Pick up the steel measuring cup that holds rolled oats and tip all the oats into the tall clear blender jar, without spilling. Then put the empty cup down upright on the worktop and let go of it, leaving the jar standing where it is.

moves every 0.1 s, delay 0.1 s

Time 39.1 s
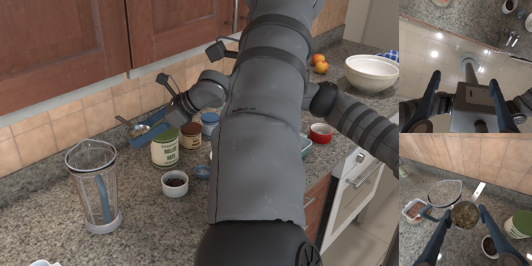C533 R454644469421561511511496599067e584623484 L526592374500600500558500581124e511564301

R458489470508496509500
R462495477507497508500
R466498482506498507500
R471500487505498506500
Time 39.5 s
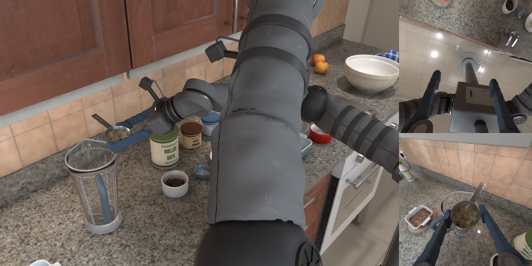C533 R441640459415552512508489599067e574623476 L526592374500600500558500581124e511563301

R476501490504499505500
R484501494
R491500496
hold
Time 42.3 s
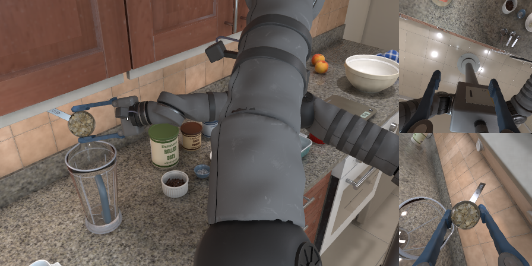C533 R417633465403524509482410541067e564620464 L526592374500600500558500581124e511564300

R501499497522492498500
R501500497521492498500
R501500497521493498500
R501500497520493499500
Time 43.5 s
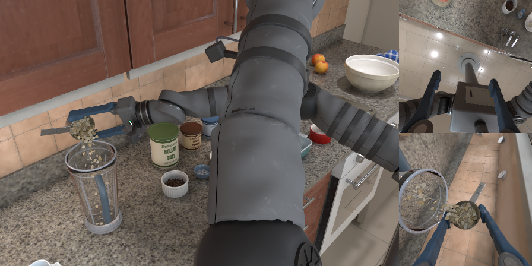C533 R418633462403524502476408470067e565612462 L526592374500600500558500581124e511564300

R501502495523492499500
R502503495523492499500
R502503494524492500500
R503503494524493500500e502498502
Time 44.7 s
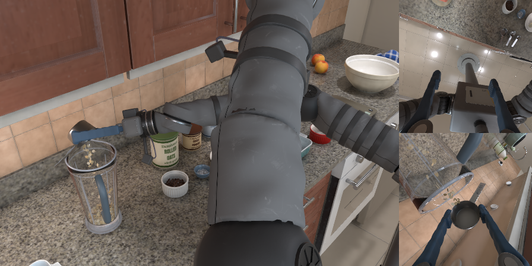C533 R421637456402519498494455411067e568619468 L526592374500600500558500581124e511564300

R506499502508499511500e506554512
Re504533506
hold
hold
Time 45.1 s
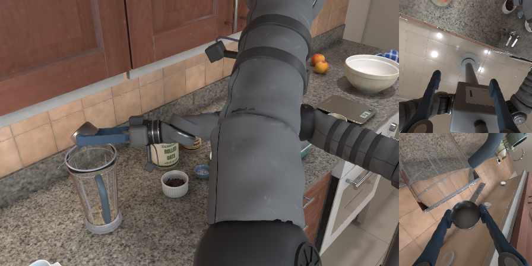C533 R423637456400507497500465407067e570637473 L526592374500600500558500581124e511564300

R500500500
hold
hold
R498499501497501497500
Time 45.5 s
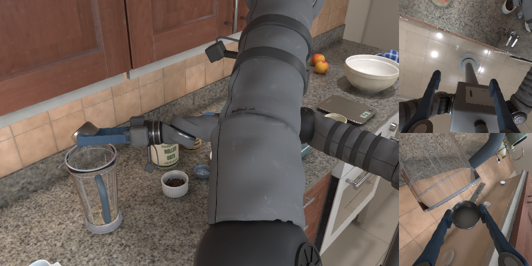C533 R423637456400506497501465406067e570638473 L526592374500600500558500581124e511564300

R495499501494501493500e495475494
R493497502490502488500e492456489
R492496503486502486500
R493494506482504487500
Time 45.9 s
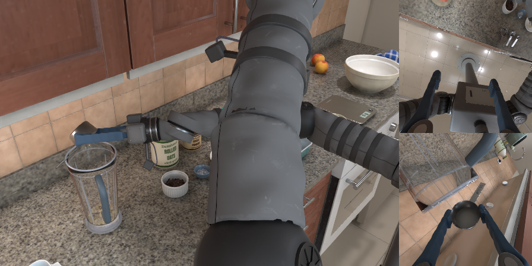C533 R421637456401513498497459409067e569633472 L526592374500600500558500581124e511564300

R494493508478505489500
R496493507476506492500
R496494506475507495500
R497496505474507497500
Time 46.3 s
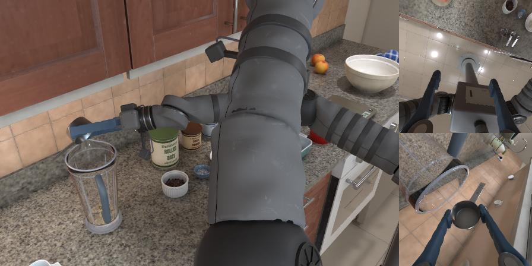C533 R419635458403523498487440421067e566620467 L526592374500600500558500581124e511563301

R497497506474508499500
R498497506474508500500
R498498506475508500500
R498497506475508501500
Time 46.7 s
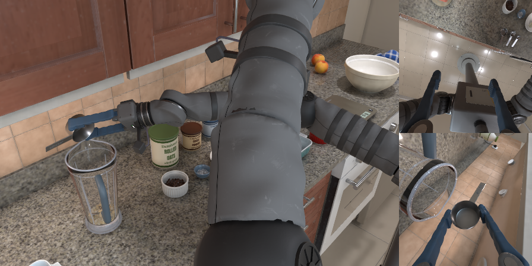C533 R419634460403525500480421442067e565621466 L526592374500600500558500581124e511564300

R498498506475509501500
R499498506474509501500
R499499505474509501500
R499500505474509501500
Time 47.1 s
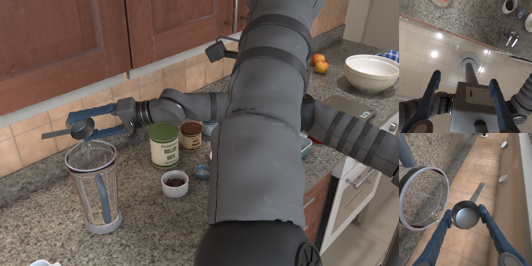C533 R418633462403525502476408468067e564623465 L526592374500600500558500581124e511564300

R500499506475509502500
R506497510476510501500
R513495515477510501500
R523494521477512500500e519495521
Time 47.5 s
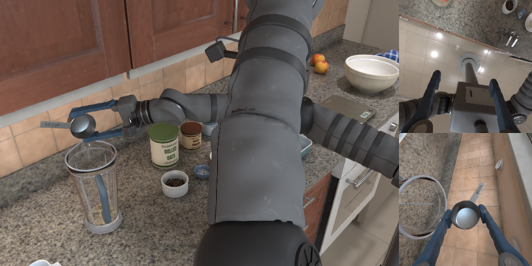C533 R419633464403524505475403496067e564626466 L526592374500600500558500581124e511564300

R530494527477513500500
R534497529477514499500
R535501530477514499500
R533506529477514498500
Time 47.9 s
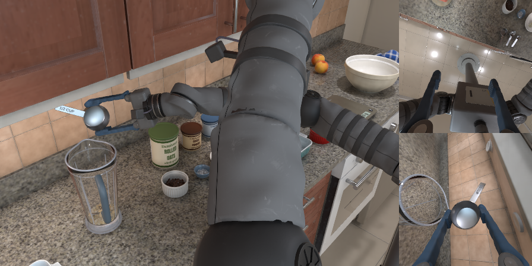C533 R427631472404527512476406523067e571625473 L526592374500600500558500581124e511564300

R531510528477514498500
R528514527477514498500
R526517526477514499500
R523520525478514499500
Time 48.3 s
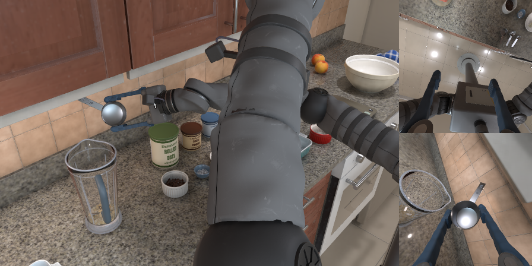C533 R437634481407533519480415549067e578627480 L526592374500600500558500581124e511564300

R521523524478514498500
R519525522478514498500
R517527521477515498500
R515530519477515498500
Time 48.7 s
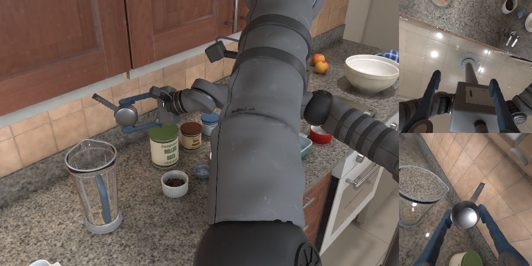C533 R444641488411539524488430571067e583630484 L526592374500600500558500581124e511564300

R513531518477515498500
R511532517477514499500
R509533515477514499500
R507534514478514498500
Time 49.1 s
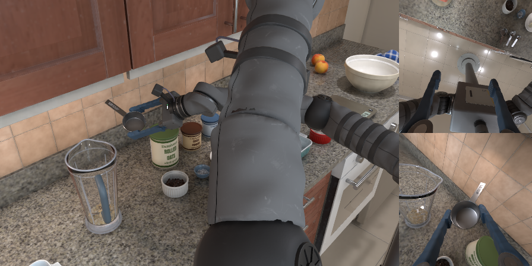C533 R448651494416547527500450587067e584635485 L526592374500600500558500581124e511564300

R505535512478515498500
R503536511478515498500
R502538510478515498500
R500542510478514499500
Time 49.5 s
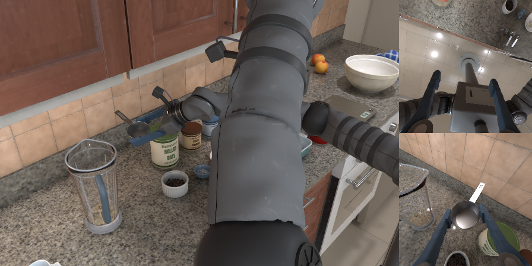C533 R449662497421555527513473595067e583639484 L526592374500600500558500581124e511564300

R498550509479513499500
R496558508482511499500
R495565508486510499500
R494565505491506499500
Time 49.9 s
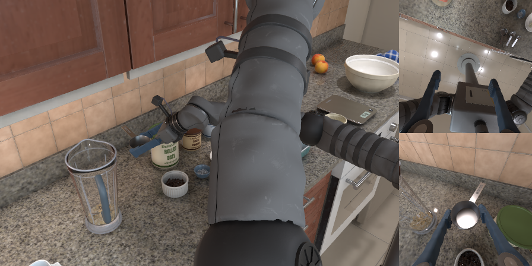C533 R449677500426562524526494596067e580646482 L526592374500600500558500581124e511564300

R494561504495504500500
R495552502
R496544501
R498534501
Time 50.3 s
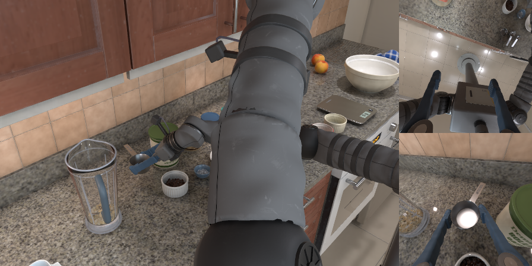C533 R447696502427564524531500595067e578655478 L526592374500600500558500581124e511564300

R499527500
R499520500
R500516500
R500513500
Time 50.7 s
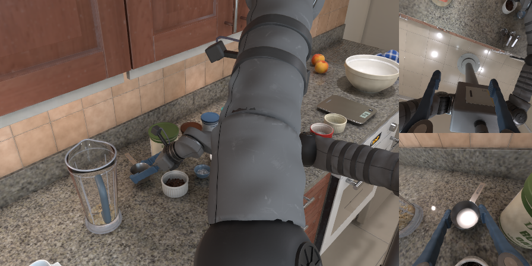C533 R446705502427564524531500595067e577660476 L526592374500600500558500581124e511564300

R500510500
R500507500
hold
R500502500499500500500
